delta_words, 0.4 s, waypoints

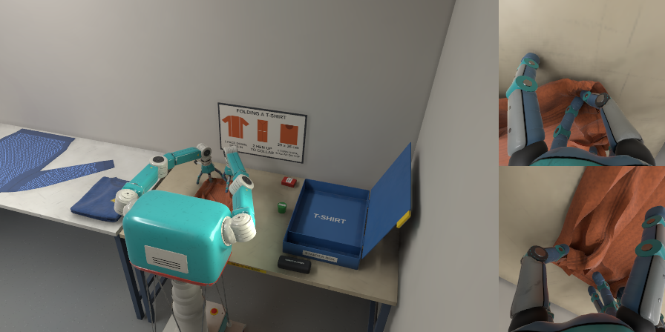R -106 1410 1837, 1 100 9, -95 -2 31, 52, tips 0 -33 123, 96 0 108, 0 33 123, -94 0 110. L -237 1439 1892, 12 99 3, -19 0 98, 0, tips 0 6 125, 78 0 120, 0 -6 123, -75 0 122. Base. Camera 1456, 0 58 82, 100 1 0

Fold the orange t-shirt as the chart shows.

R right 1 down 11 open 1t500500500i499500501m500500500r497500497 L right 1 down 2 tipaway 0t500469473i497500501m500537464r499500500
